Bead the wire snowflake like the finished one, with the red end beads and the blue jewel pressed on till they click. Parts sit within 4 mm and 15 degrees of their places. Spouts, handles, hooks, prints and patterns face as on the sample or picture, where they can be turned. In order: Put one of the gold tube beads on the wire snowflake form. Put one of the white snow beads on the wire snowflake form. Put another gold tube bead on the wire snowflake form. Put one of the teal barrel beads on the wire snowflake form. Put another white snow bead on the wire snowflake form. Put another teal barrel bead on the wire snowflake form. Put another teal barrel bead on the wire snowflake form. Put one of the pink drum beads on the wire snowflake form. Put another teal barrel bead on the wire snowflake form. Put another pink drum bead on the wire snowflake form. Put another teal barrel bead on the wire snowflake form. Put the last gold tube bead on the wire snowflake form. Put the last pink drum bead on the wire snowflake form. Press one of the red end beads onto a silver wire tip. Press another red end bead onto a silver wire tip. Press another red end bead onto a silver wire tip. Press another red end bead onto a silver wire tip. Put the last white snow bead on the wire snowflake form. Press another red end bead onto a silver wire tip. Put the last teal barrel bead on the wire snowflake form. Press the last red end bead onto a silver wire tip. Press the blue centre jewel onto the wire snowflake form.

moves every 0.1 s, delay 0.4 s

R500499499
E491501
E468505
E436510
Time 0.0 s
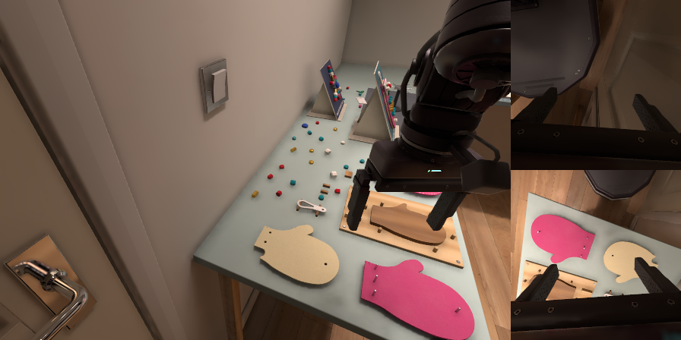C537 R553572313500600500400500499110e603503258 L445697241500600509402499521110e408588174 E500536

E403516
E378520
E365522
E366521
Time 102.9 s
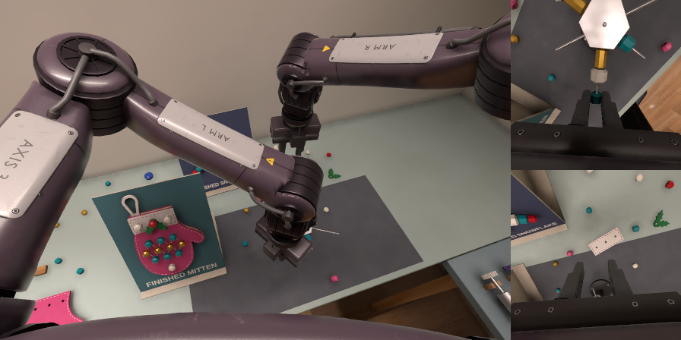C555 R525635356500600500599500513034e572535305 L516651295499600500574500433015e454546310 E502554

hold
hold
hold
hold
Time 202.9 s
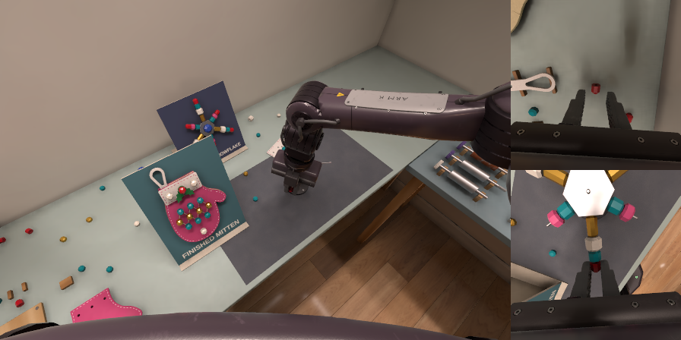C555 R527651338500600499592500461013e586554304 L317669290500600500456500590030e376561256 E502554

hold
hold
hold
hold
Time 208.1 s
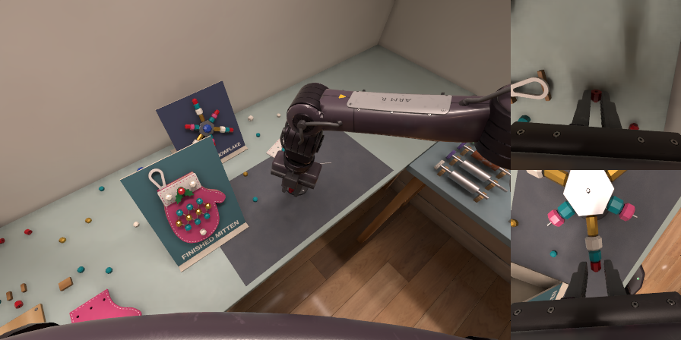C555 R526651337499600500592501461023e587554303 L318676289500600500455500589013e377565258 E502554

hold
hold
hold
hold
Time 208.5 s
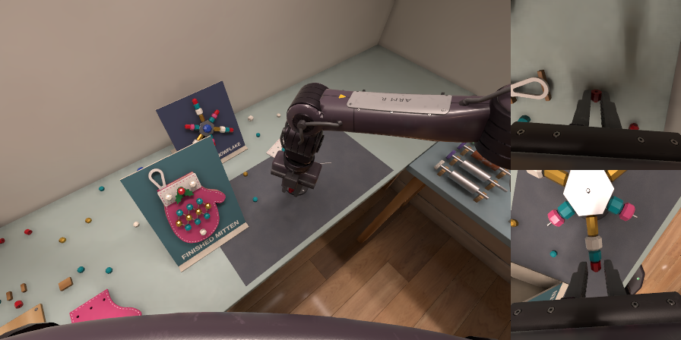C555 R526651337499600500592501461023e587554303 L318676289500600500455500589013e377565258 E502554

hold
hold
hold
hold
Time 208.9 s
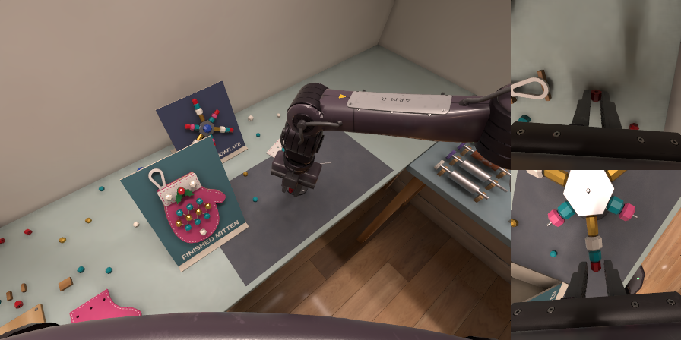C555 R526651337499600500592501461023e587554303 L318676289500600500455500589013e377565258 E502554

hold
hold
hold
hold
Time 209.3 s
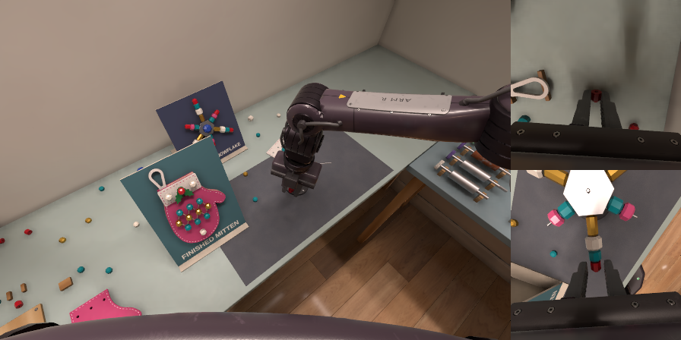C555 R526651337499600500592501461023e587554303 L318676289500600500455500589013e377565258 E502554

hold
hold
hold
hold
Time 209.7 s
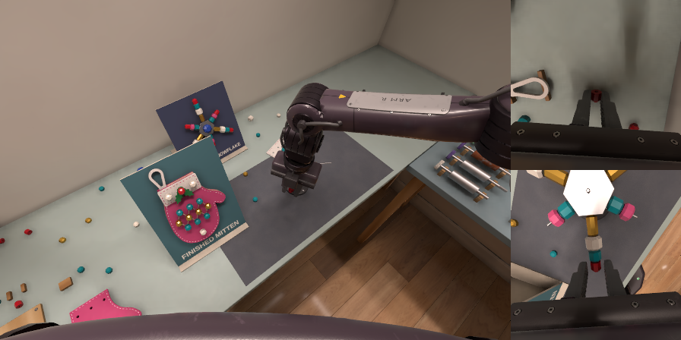C555 R526651337499600500592501461023e587554303 L318676289500600500455500589013e377565258 E502554

hold
hold
hold
hold
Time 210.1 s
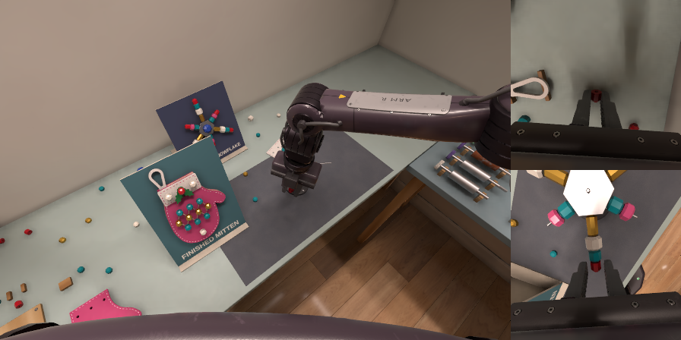C555 R526651337499600500592501461023e587554303 L318676289500600500455500589013e377565258 E502554

hold
hold
hold
hold
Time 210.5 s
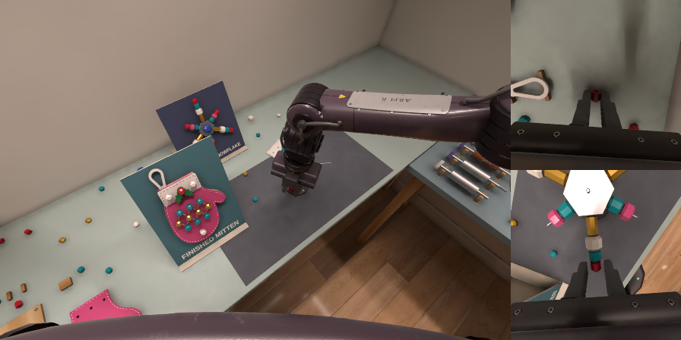C555 R526651337499600500592501461023e587554303 L318676289500600500455500589013e377565258 E502554

hold
hold
hold
hold
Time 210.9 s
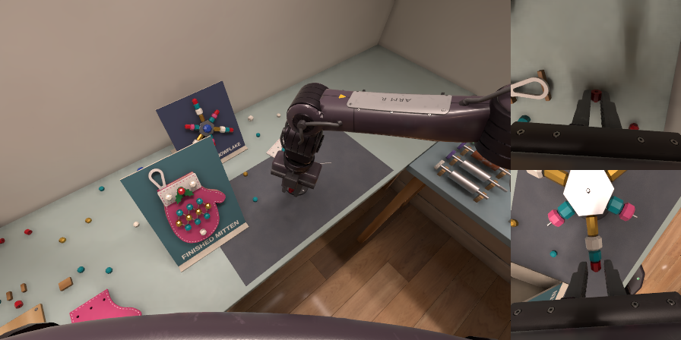C555 R526651337499600500592501461023e587554303 L318676289500600500455500589013e377565258 E502554

hold
hold
hold
hold
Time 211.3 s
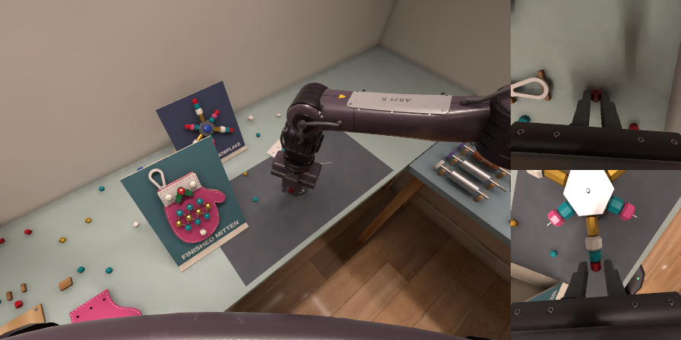C555 R526651337499600500592501461023e587554303 L318676289500600500455500589013e377565258 E502554

hold
hold
hold
hold
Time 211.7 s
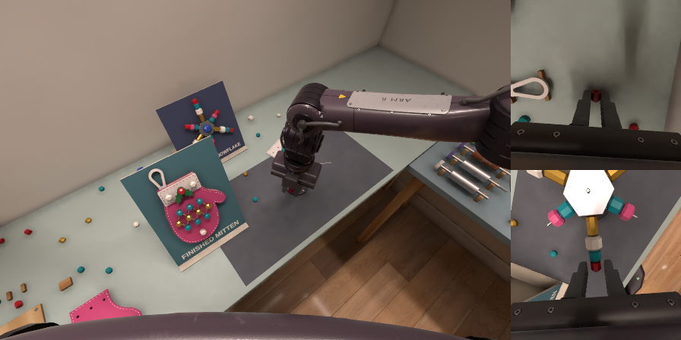C555 R526651337499600500592501461023e587554303 L318676289500600500455500589013e377565258 E502554

hold
hold
hold
hold
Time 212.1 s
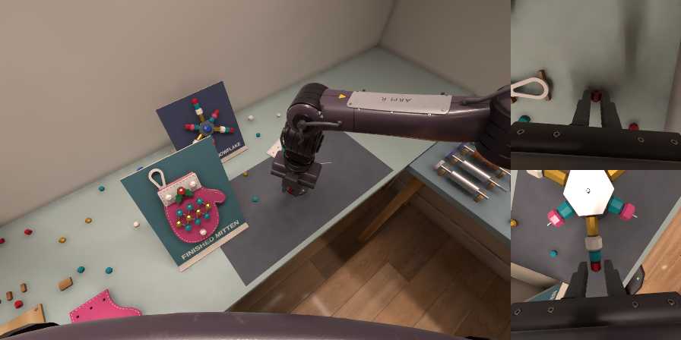C555 R526651337499600500592501461023e587554303 L318676289500600500455500589013e377565258 E502554

hold
R501495499 L503491500
R502490499 L506483501500502501500
R505483499500501500500 L517480503500510500500
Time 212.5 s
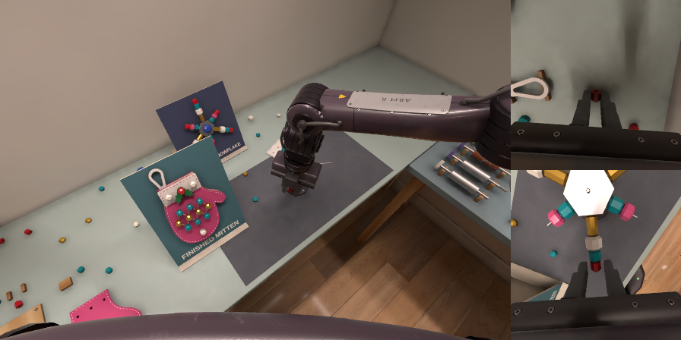C555 R526651337499600500592501461023e587554303 L318676289500600500455500589013e377565258 E502554

R510479500500505500507 L528479507500521500500
R519482501500513500500 L532482509500531500500
R529489502500521500500 L533487510500537500500
R536495504500527500500e515476491 L532491510500539500500
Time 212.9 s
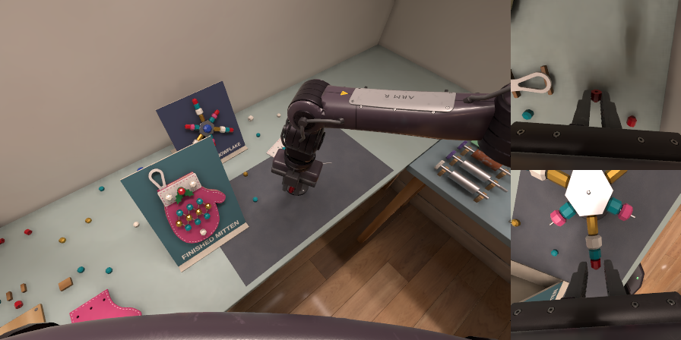C555 R527648337499600500592501461023e587553303 L319672290500600500458500591013e376562255 E502554

R538501505500532500500 L530492509500540500500
R537504505500535500500 L527493508500540499500
R536508503499536500500 L526493508500540499500
R536508504500536500500 L527493508500540500500
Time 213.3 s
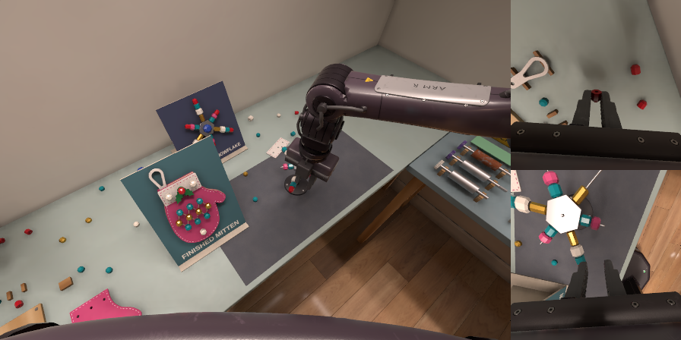C555 R536642339499600501580501440024e594550300 L333666295500600500506500600013e373554246 E502554

R535509505500536500500 L527494509500540500500
R535512504500535500500 L527494508500541500500
R534514504500535500500e510508492 L528494509500541500500
R533518504500534500500 L529495509500540500500
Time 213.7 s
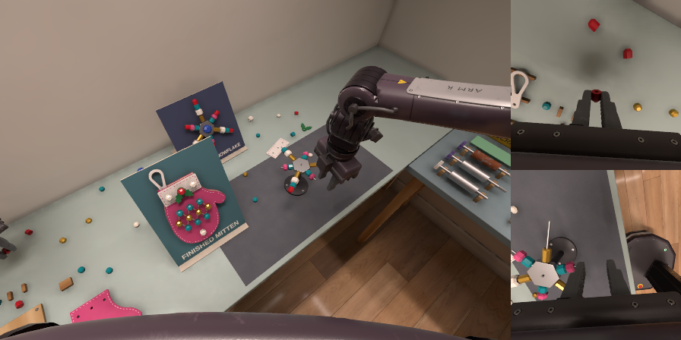C555 R552644341500600500538500407030e602548295 L344663299500600500562500578013e372553243 E502554

R531521503500532500500 L530495510500539499500
R525523502500526500500 L531496509500537499500
R517522502501519500500 L531498509500534500500
R509518501501510500500 L526500508500525500500
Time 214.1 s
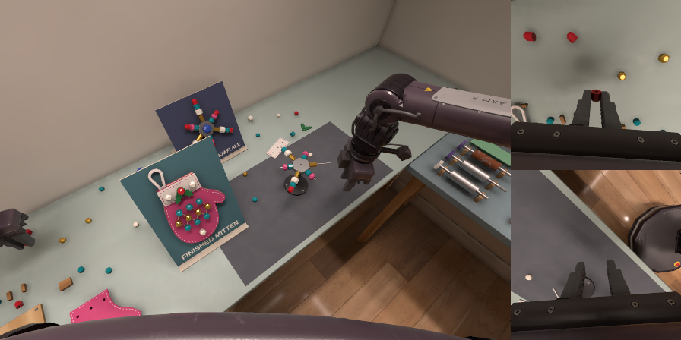C555 R567650344500600500484500401030e608551290 L356661303500600500596500527013e372553241 E502554

R504512499 L520502506500516500500
R501505499 L513504503
L506504501501502500500
hold
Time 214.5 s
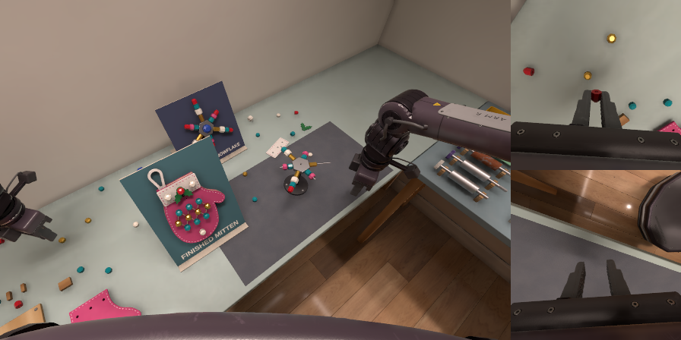C555 R576660345500600500451500413030e610557288 L369660308500600500597500474013e372553243 E502554

L501500499
hold
R501500499 L501499499
hold
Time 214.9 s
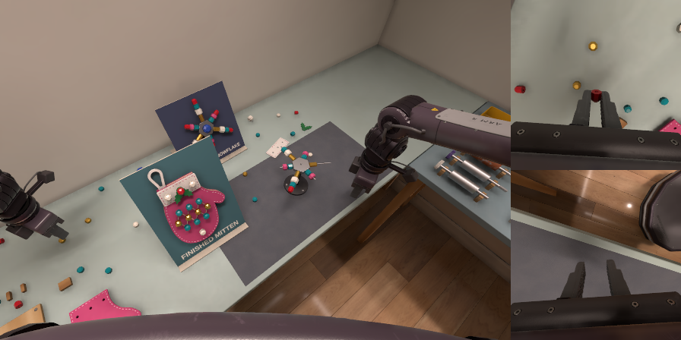C555 R576662345500600500450500413030e610559287 L373662309500600500593500464013e372553246 E502554

hold
L500499499
hold
hold
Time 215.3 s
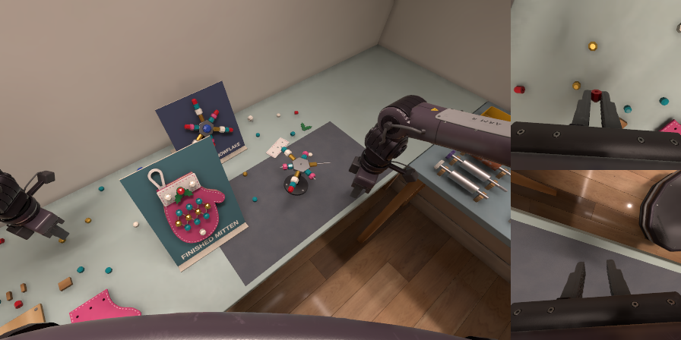C555 R576662345500600501451500413030e610559288 L373662309500600500593500465013e372553246 E502554

hold
hold
B501499501
B505496506
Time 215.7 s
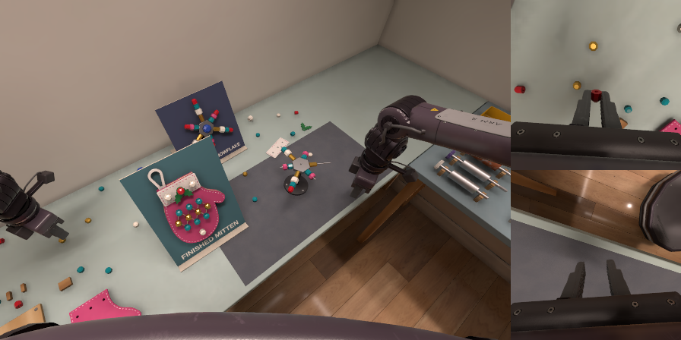C555 R576662345500600501451500413030e610559288 L373662309500600500594500465013e372553246 E502554

L501499500 B512489516
B521482526
B529475535
B535470543
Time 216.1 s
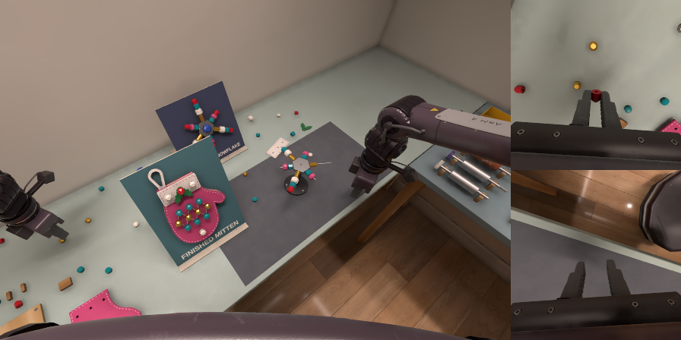C555 R577662345500600501451500413030e610559287 L373662310500600500594500465013e372553246 E502554

B541465551
B546462556
B549460559
B550460561
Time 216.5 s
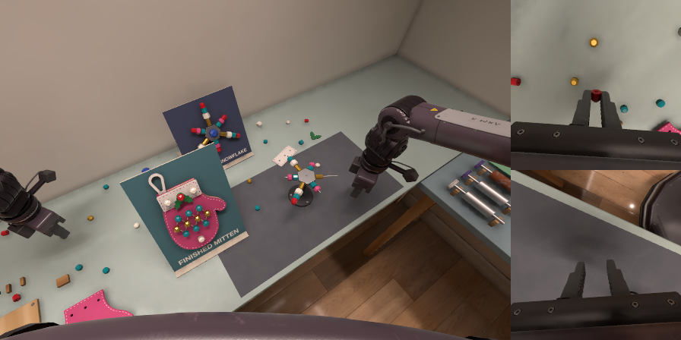C555 R577662346500600501451500413030e610559285 L374662311500600500593500464013e372553248 E502554

B550460562
B549460560
B546462556
B541466551
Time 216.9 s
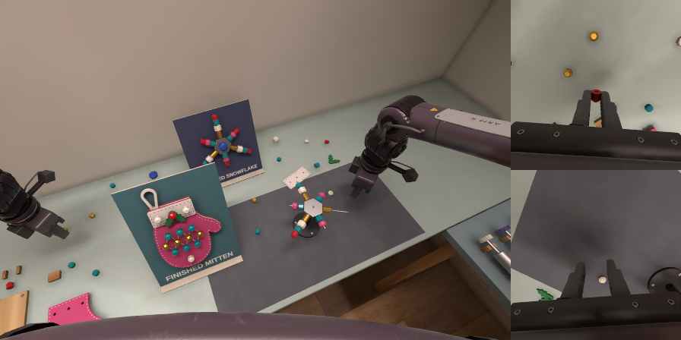C555 R576662346500600501451500413030e609559283 L373662310500600500594500465013e370553247 E502554

B536470544
B529475537
B522481528
B513488518
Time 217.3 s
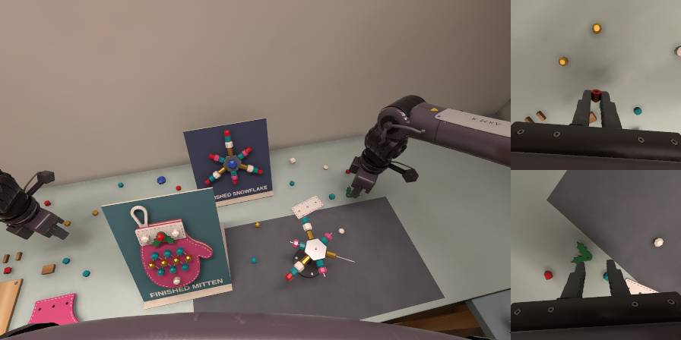C556 R576662345500600500451500413030e609559283 L373662309500600500594500465013e370553246 E502554

B506495507
hold
hold
hold
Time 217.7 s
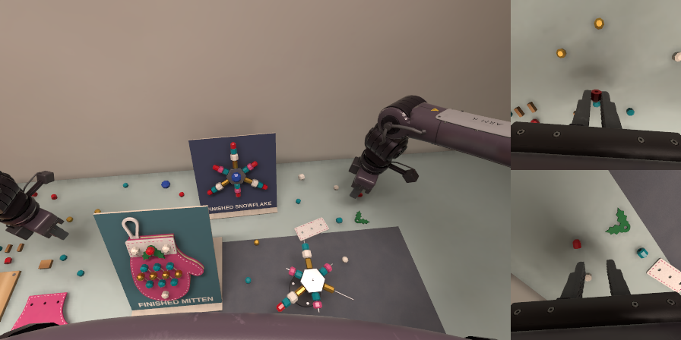C556 R576662344500600500451500413030e609558285 L373662309500600500594500465013e371553244 E502554

hold
hold
hold
hold
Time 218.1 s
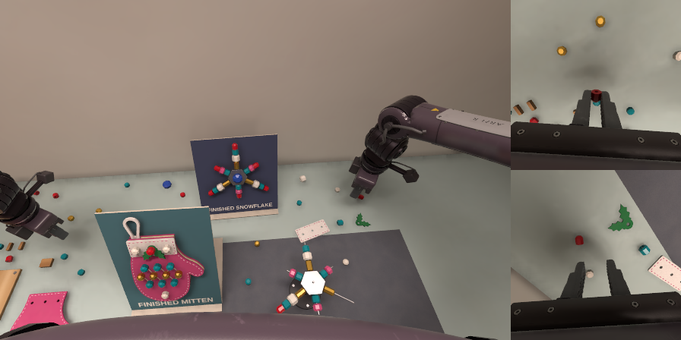C555 R577662345500600501451501413030e611559288 L373662310500600501594500465013e373553246 E502554

hold
hold
hold
hold
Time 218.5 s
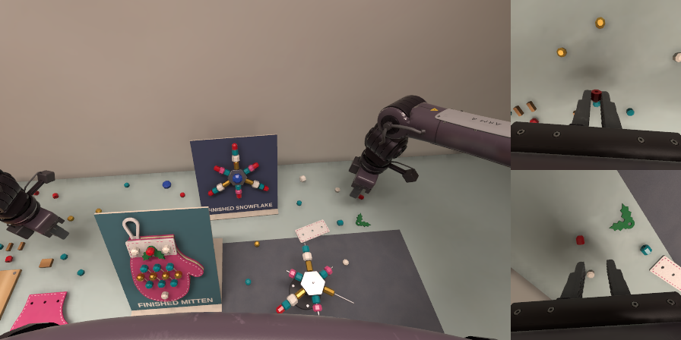C555 R576662345500600500451500413030e610559287 L373662310500600500594500465013e372553246 E502554

hold
hold
hold
hold
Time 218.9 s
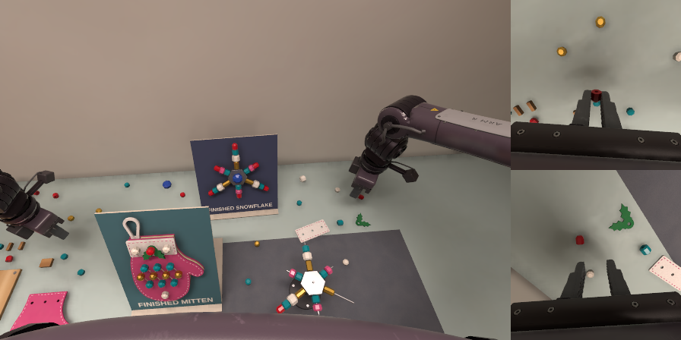C555 R576662345500600501451500413030e610559288 L373662310500600500594500465013e372553246 E502554

hold
hold
hold
hold
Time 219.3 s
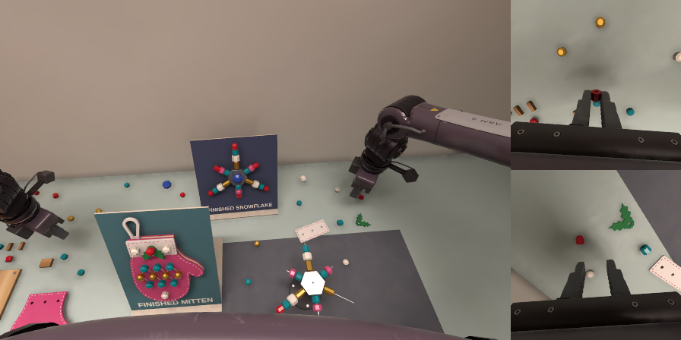C555 R576662345500600501451500413030e610559288 L373662310500600500594500465013e372553246 E502554

hold
hold
hold
hold
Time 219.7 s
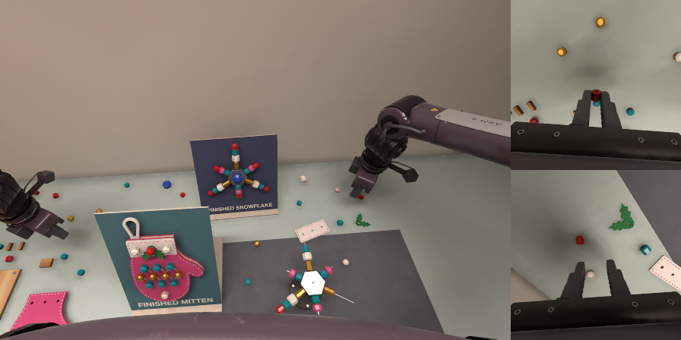C555 R576662345500600501451500413030e610559288 L373662310500600500594500465013e372553246 E502554

hold
hold
hold
hold
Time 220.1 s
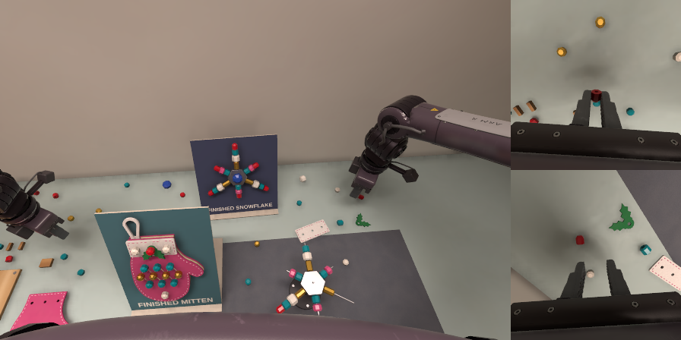C555 R576662345500600501451500413030e610559288 L373662310500600500594500465013e372553246 E502554

hold
hold
hold
hold
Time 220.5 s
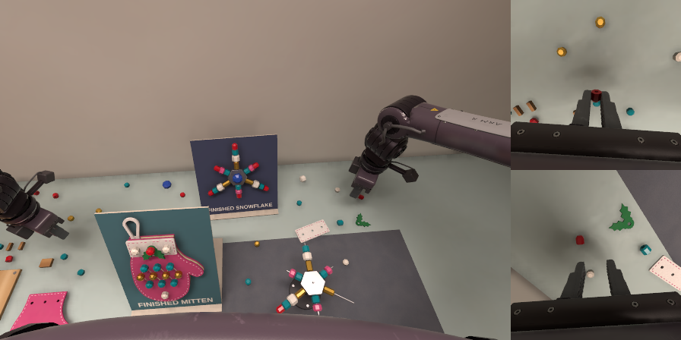C555 R576662345500600501451500413030e610559288 L373662310500600500594500465013e372553246 E502554

hold
hold
hold
hold
